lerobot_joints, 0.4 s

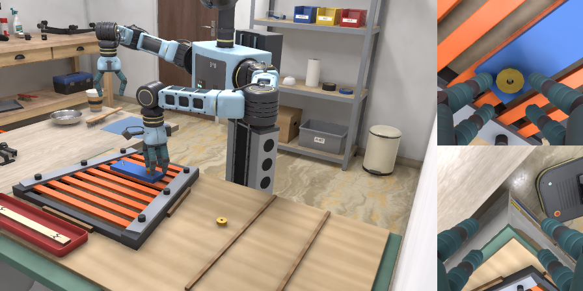R joints 112 64 -93 118 -74 100 75, 400 -241 198, 0 0 -100, -94 34 0, 60, tips 19 -38 131, 19 38 131, -19 37 131, -19 -38 131. L joints 90 54 -91 111 -90 90 -45, 439 205 78, -3 1 -100, -21 -98 0, 34, tips 19 25 131, 19 -25 131, -19 -25 131, -19 24 131. Torso joints 659. Base. Camera 914 1172 587, -54 -75 -38, -82 57 4
{"right_j1.pos": 111.8, "right_j2.pos": 64.2, "right_j3.pos": -93.2, "right_j4.pos": 118.5, "right_j5.pos": -73.9, "right_j6.pos": 99.6, "right_j7.pos": 75.2, "right_grip.pos": 54, "right_thumb_x.pos": 18.8, "right_thumb_y.pos": -38.2, "right_thumb_z.pos": 131.5, "right_index_x.pos": 18.6, "right_index_y.pos": 37.8, "right_index_z.pos": 130.9, "right_middle_x.pos": -18.6, "right_middle_y.pos": 37.4, "right_middle_z.pos": 131.4, "right_ring_x.pos": -18.6, "right_ring_y.pos": -37.7, "right_ring_z.pos": 131.3, "left_j1.pos": 89.5, "left_j2.pos": 54.4, "left_j3.pos": -90.9, "left_j4.pos": 111.3, "left_j5.pos": -89.7, "left_j6.pos": 90.2, "left_j7.pos": -45.4, "left_grip.pos": 30, "left_thumb_x.pos": 18.9, "left_thumb_y.pos": 25.3, "left_thumb_z.pos": 131.3, "left_index_x.pos": 18.6, "left_index_y.pos": -25.0, "left_index_z.pos": 130.9, "left_middle_x.pos": -18.6, "left_middle_y.pos": -24.5, "left_middle_z.pos": 130.9, "left_ring_x.pos": -18.6, "left_ring_y.pos": 24.5, "left_ring_z.pos": 130.6, "t1.pos": 659.0, "forward.pos": 0.0, "left.pos": 0.0, "turn_left.pos": 0.0}

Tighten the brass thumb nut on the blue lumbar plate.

{"right_j1.pos": 111.8, "right_j2.pos": 64.3, "right_j3.pos": -93.2, "right_j4.pos": 118.5, "right_j5.pos": -73.9, "right_j6.pos": 99.6, "right_j7.pos": 75.2, "right_grip.pos": 54, "right_thumb_x.pos": 18.8, "right_thumb_y.pos": -38.4, "right_thumb_z.pos": 131.5, "right_index_x.pos": 18.6, "right_index_y.pos": 37.6, "right_index_z.pos": 131.6, "right_middle_x.pos": -18.6, "right_middle_y.pos": 37.8, "right_middle_z.pos": 131.4, "right_ring_x.pos": -18.6, "right_ring_y.pos": -38.0, "right_ring_z.pos": 131.3, "left_j1.pos": 88.2, "left_j2.pos": 52.3, "left_j3.pos": -89.3, "left_j4.pos": 109.4, "left_j5.pos": -88.8, "left_j6.pos": 88.8, "left_j7.pos": 17.4, "left_grip.pos": 30, "left_thumb_x.pos": 18.9, "left_thumb_y.pos": 25.1, "left_thumb_z.pos": 131.5, "left_index_x.pos": 18.6, "left_index_y.pos": -25.5, "left_index_z.pos": 130.8, "left_middle_x.pos": -18.6, "left_middle_y.pos": -24.7, "left_middle_z.pos": 130.8, "left_ring_x.pos": -18.6, "left_ring_y.pos": 24.4, "left_ring_z.pos": 130.9, "t1.pos": 659.1, "forward.pos": 0.0, "left.pos": 0.0, "turn_left.pos": 0.0}
